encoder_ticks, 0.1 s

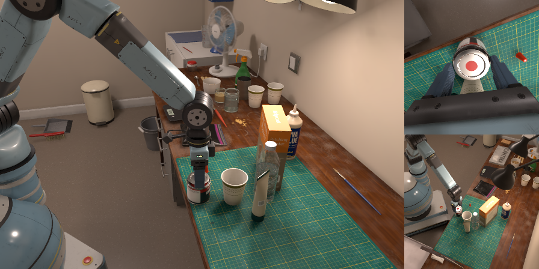R joints 77 38 10 99 -9 44 -7, 394 -629 94, 0 0 -100, 82 57 0, 69. Camera -202 -989 678, 73 43 -53, 50 -86 0
2923,2478,2163,3177,1946,2546,1964,69

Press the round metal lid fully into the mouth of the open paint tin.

2923,2484,2161,3178,1945,2538,1964,66
